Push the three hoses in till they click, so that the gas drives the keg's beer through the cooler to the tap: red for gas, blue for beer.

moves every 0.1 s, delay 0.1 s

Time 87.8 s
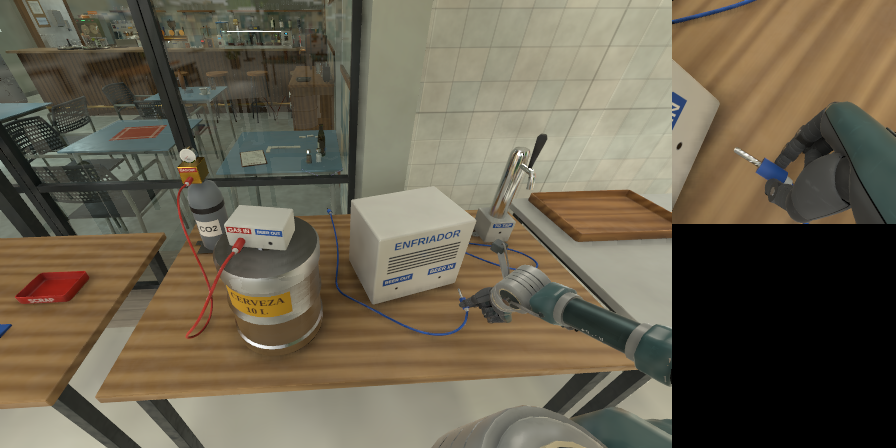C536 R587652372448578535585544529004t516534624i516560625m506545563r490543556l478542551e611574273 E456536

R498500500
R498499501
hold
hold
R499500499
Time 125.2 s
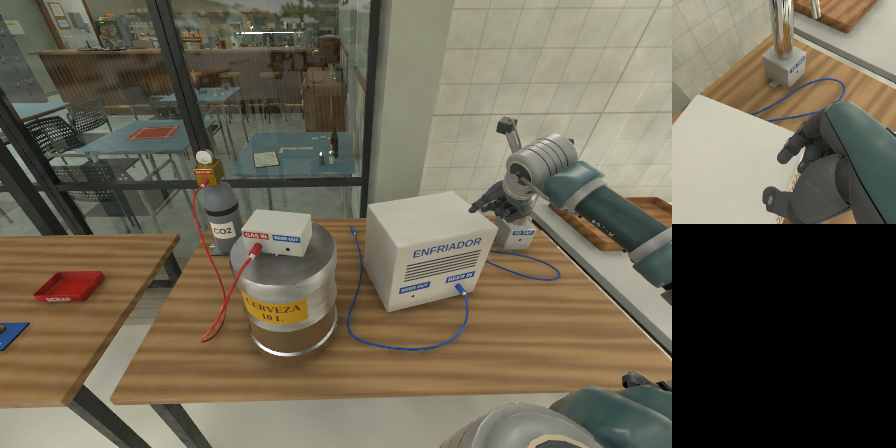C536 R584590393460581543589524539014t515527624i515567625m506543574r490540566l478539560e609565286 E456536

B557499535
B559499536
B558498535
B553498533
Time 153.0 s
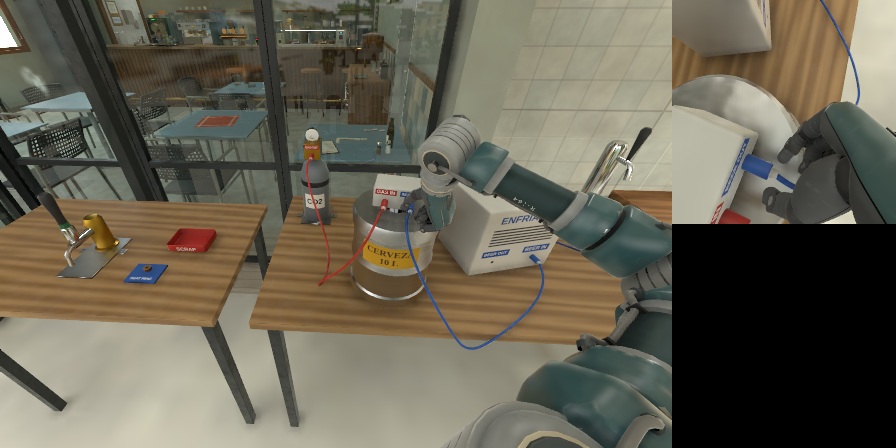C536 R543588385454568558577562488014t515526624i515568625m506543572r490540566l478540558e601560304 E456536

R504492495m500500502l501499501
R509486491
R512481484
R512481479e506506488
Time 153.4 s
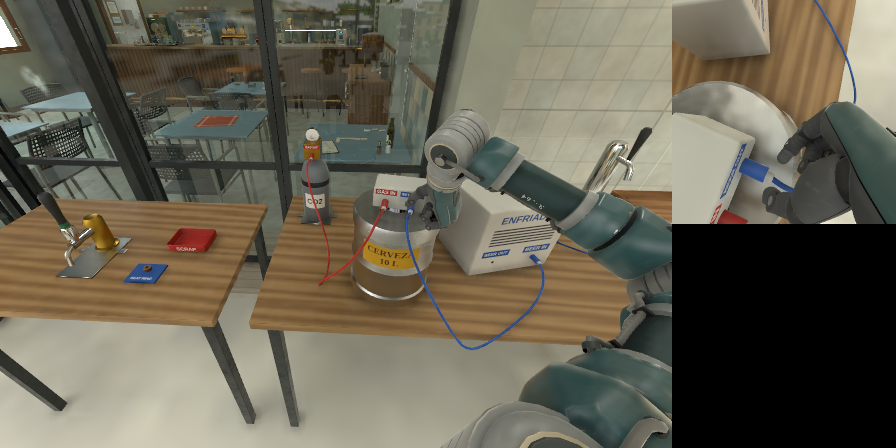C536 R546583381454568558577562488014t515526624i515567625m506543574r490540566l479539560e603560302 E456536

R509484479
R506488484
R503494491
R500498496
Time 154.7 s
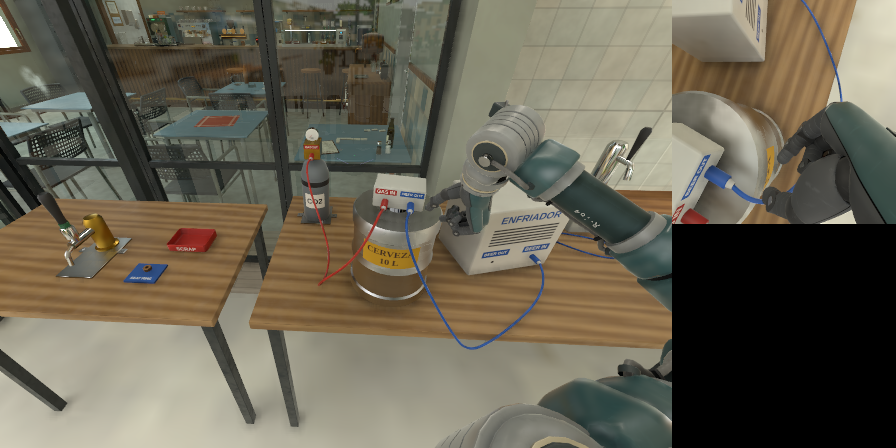C536 R553580371448566554578563498014t515526624i515567625m506543574r490540566l479539560e608564290 E456536

hold
hold
hold
hold
B500498499
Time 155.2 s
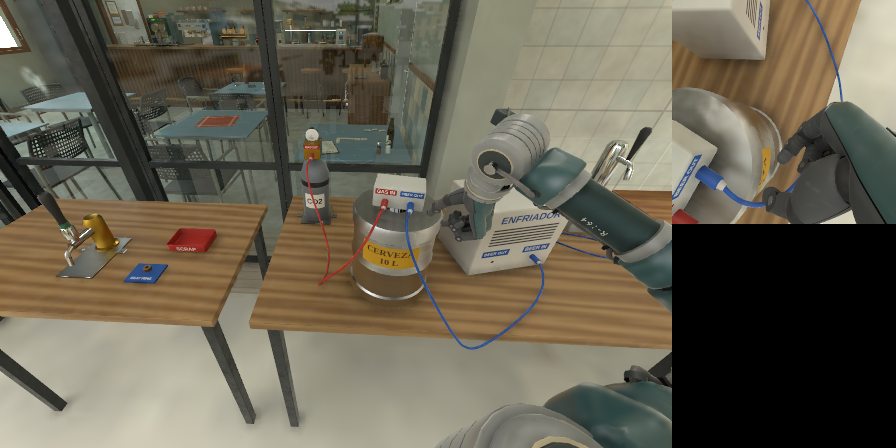C536 R553582370447566553578563500014t515526624i515567625m506543574r490540566l479539560e609564288 E456536

B500494498
B499490497
B499485496
B499481494
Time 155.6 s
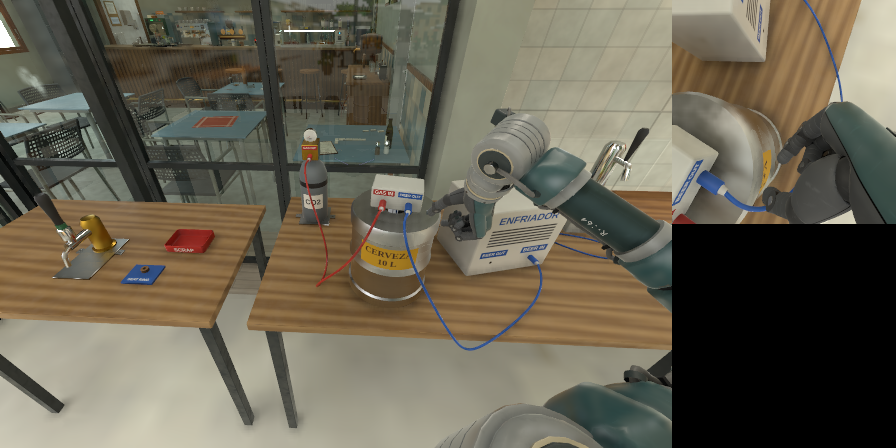C536 R553581371447566553578563500014t515526624i515567625m506543574r490540566l479539560e610564289 E456536

R500499499 B499477492
B498474491
B498471490
B498468490
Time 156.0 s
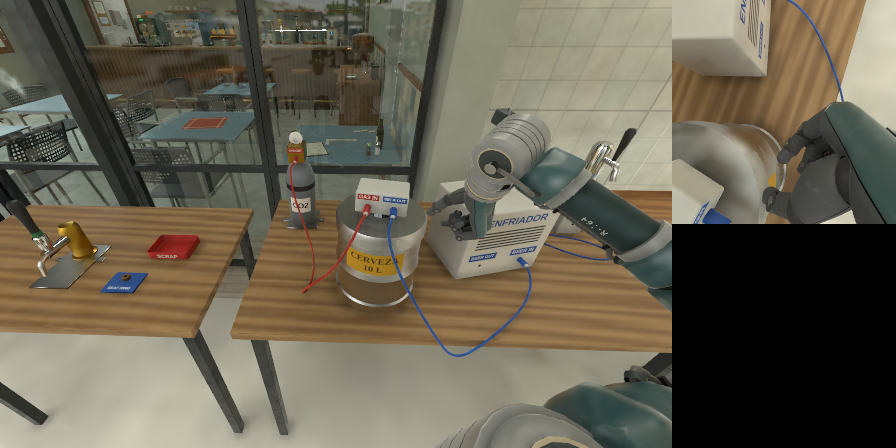C536 R554581371447566553578563500014t515526624i515567625m506543574r490540566l479539560e609564288 E456536

B498464488
B498461488
B497458486
B497457486
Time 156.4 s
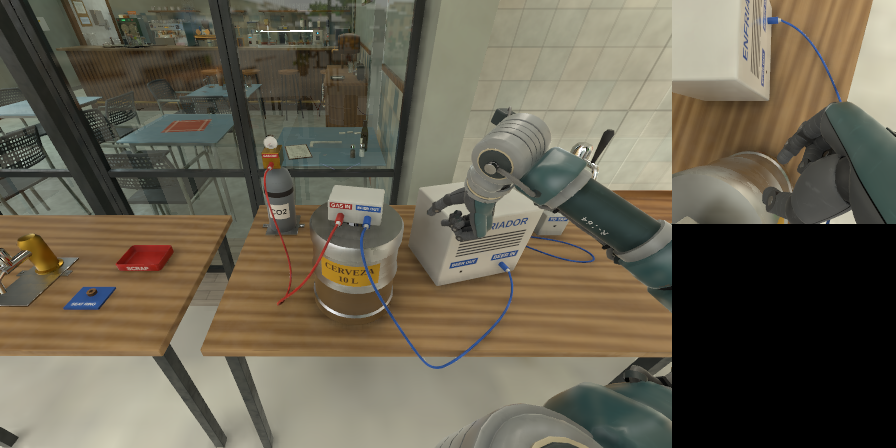C536 R554581371447566553578563500014t515526624i515567625m506543574r490540566l479539560e609564288 E456536

B497455485
B497453485
B496451484
B496450484
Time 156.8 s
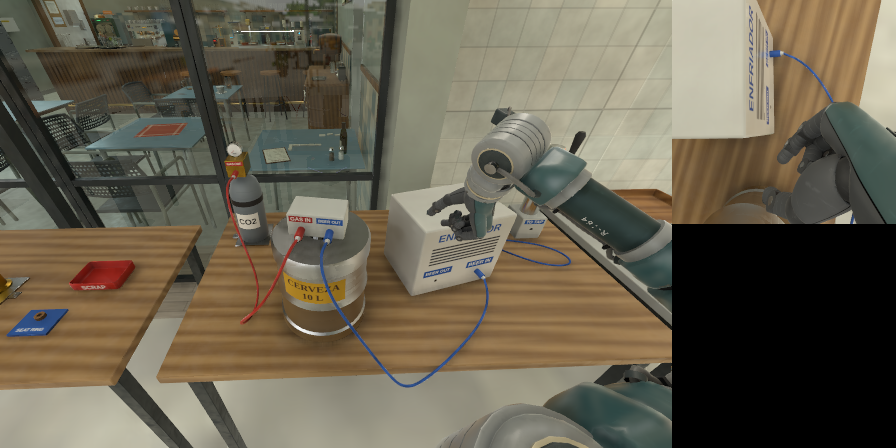C536 R553581370447566553578563500014t515526624i515567625m506543574r490540566l479539560e612564289 E456536

B497449483
B497449483
B497450483
B496450484
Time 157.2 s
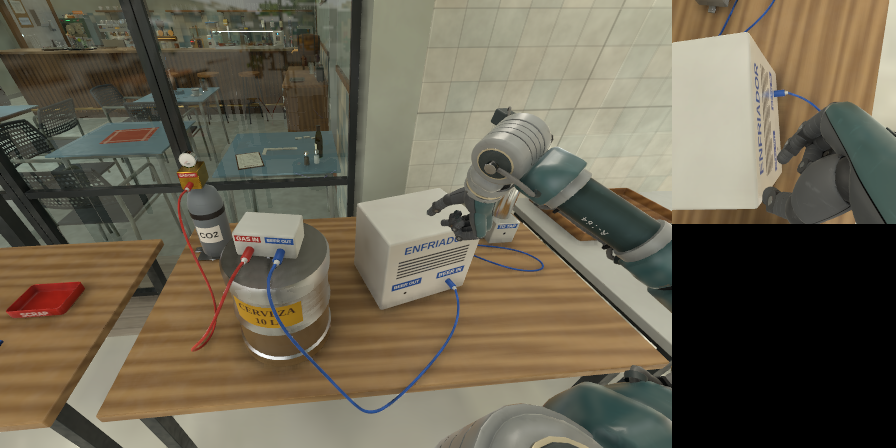C536 R553581370447566553578563500014t515526624i515567625m506543574r490540566l479539560e611564289 E456536

B496451484
B496451484
B497453484
B497455485
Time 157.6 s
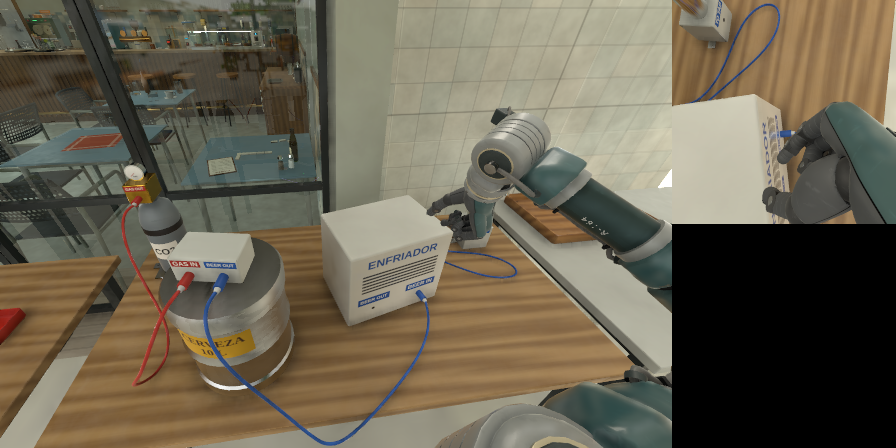C536 R553581370447566553578563500014t515526624i515567625m506543574r490540566l479539560e609564288 E456536

B497457486
B498459487
B498462488
B498465489
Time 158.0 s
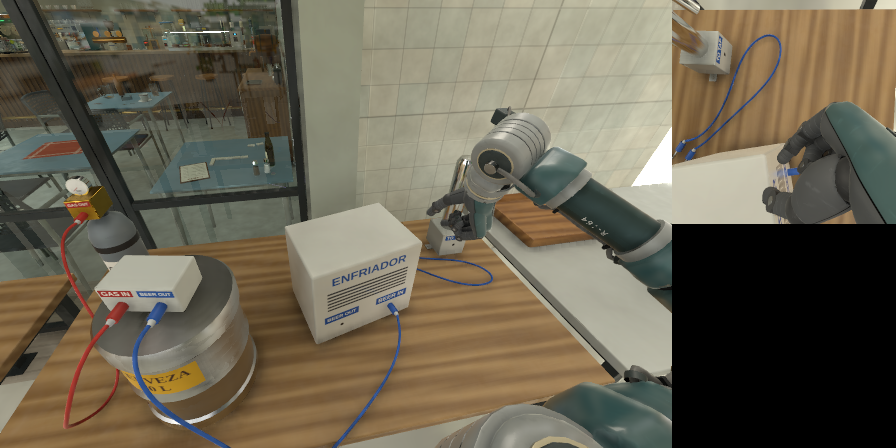C536 R553581370447566553578563500014t515526624i515567625m506543574r490540566l479539560e610564289 E456536

B498468490
B498471490
B498475491
B499479493
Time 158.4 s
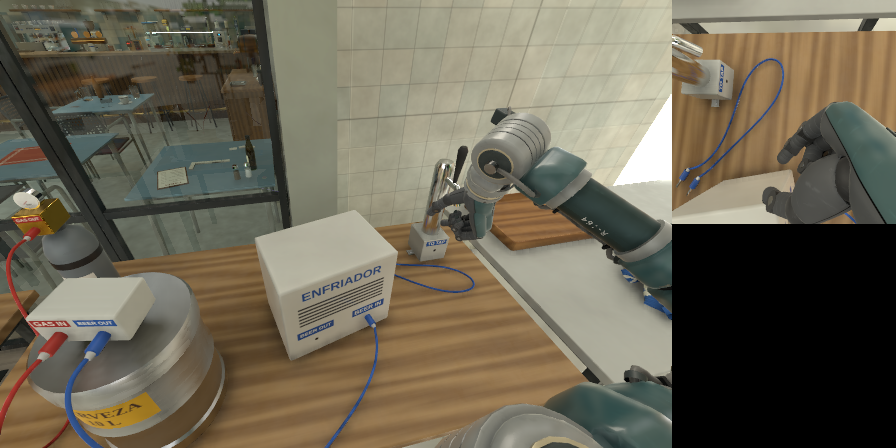C536 R553581370447566553578563500014t515526624i515567625m506543574r490540566l479539560e609564288 E456536

B499483495
B499487496
B499491497
hold
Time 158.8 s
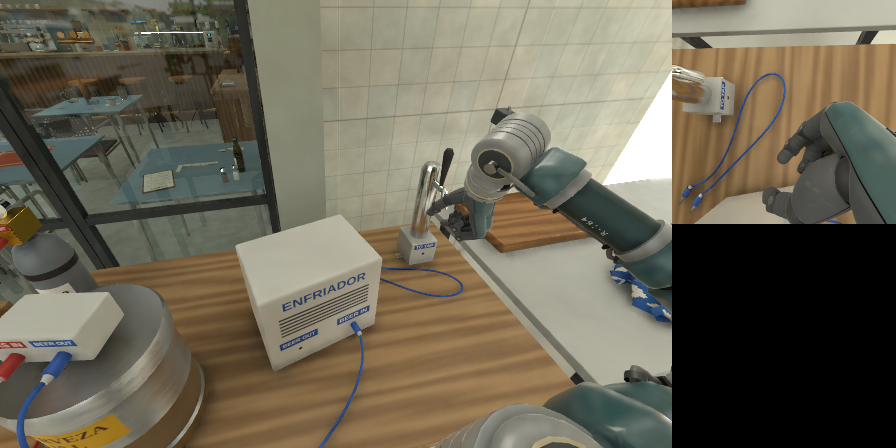C536 R553581370447566553578563500014t515526624i515567625m506543574r490540566l479539560e609564288 E456536

hold
hold
hold
hold
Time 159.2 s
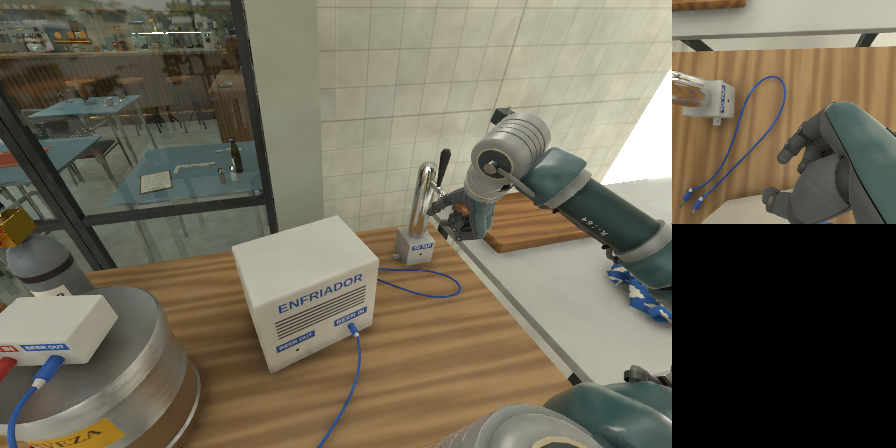C536 R553581370447566553578563500014t515526624i515567625m506543574r490540566l479539560e609564288 E456536

hold
R499501499
R499506499e500507500
R499512499e500514500
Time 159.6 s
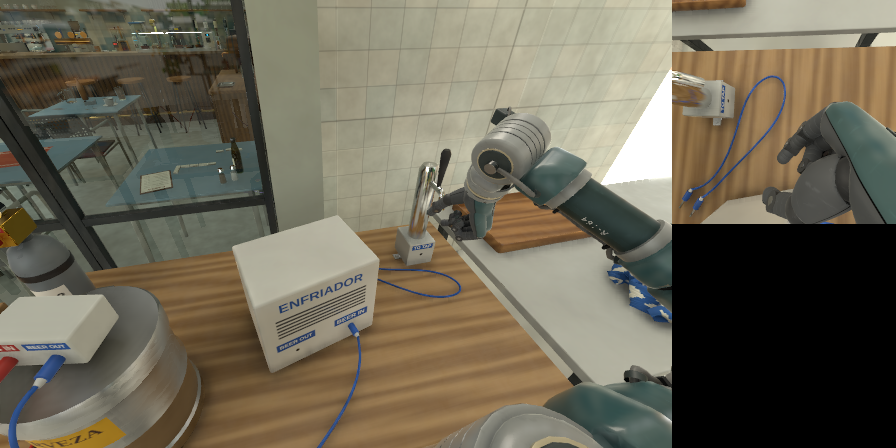C536 R553582370447566553578563500014t515526624i515567625m506543574r490540566l479539560e609564288 E456536

R499519499e500521500
R499524499e500524499
R499528499e501523497
R499526499e501521497
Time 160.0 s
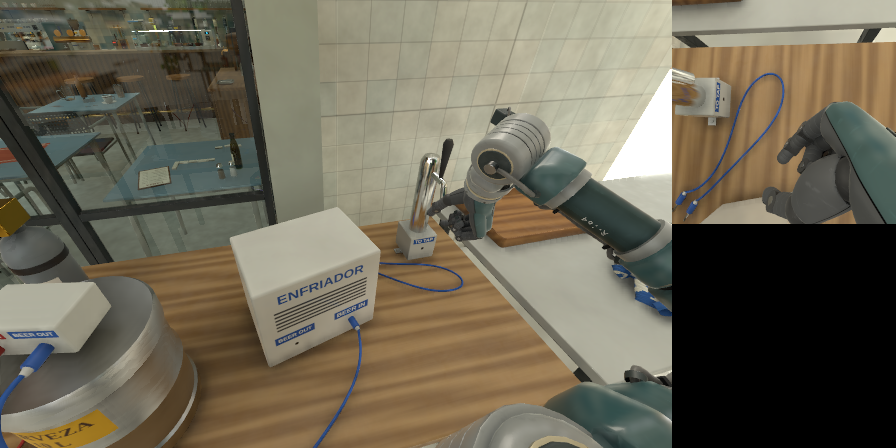C536 R553582370447566553578563500014t515526624i515567625m506543574r490540566l479539560e609566287 E456536

R499523499e501521498
R499519499e500521500
R499519499e500520500
R499521499e500522500
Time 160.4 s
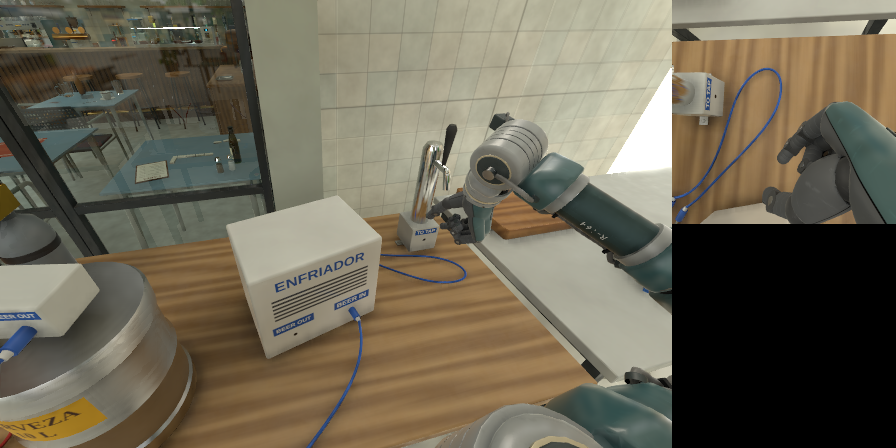C536 R553583370447566553578563500014t515526624i515567625m506543574r490540566l479539560e609565287 E456536

R499522500e500524500
R499519500e500520500
R499517499e500518500
R499519499e500520500
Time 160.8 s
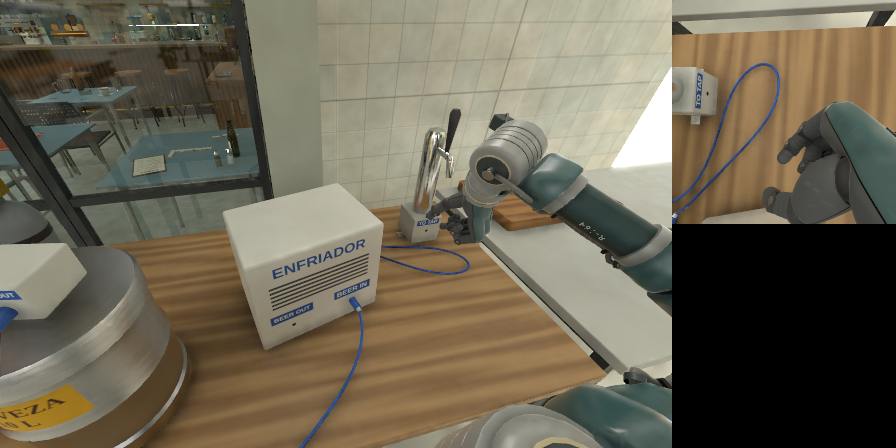C536 R553584370447566553578563500014t515526624i515567625m506543574r490540566l479539560e609565287 E456536

R499519499e500522500
R499516499e500520501
R499509499e500515501
hold
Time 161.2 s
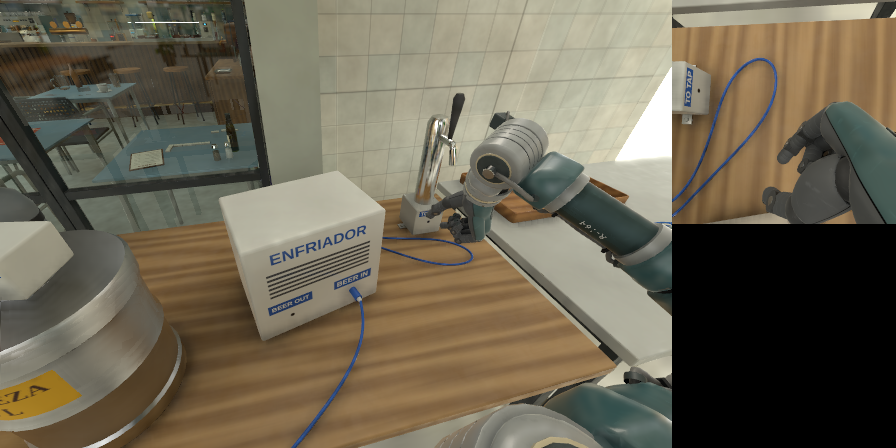C536 R553582370447566553578563500014t515526624i515567625m506543574r490540566l479539560e609565288 E456536

hold
hold
hold
hold
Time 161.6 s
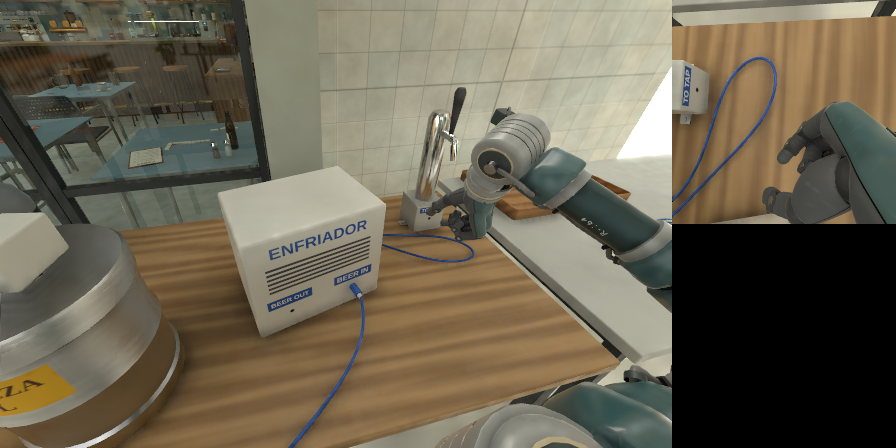C536 R553581370447566553578563500014t515526624i515567625m506543574r490540566l479539560e609564288 E456536

R495504507500497497500
R489508516500493495500
R482510526500489493500
R479511532500487491500
